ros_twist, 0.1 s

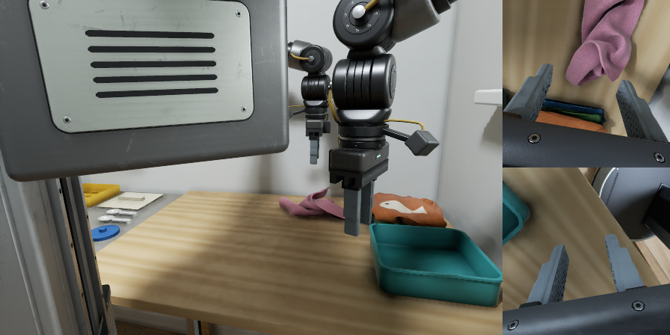R 325 -20 192, 0 0 -100, -87 -50 0, 39. L 502 405 199, -1 2 -100, 58 82 1, 66. Base. Camera 38 -364 388, 31 92 -24, 94 -33 -5

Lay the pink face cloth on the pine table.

right_twist: {linear: {x: 0.000, y: 0.000, z: 0.000}, angular: {x: 0.00, y: 0.00, z: 0.00}}
right_gripper: {position: 0.039}
left_twist: {linear: {x: -0.059, y: 0.100, z: -0.016}, angular: {x: 0.04, y: 0.09, z: 0.00}}
left_gripper: {position: 0.069}
cmd_vel: {linear: {x: 0.000, y: 0.000}, angular: {z: 0.00}}
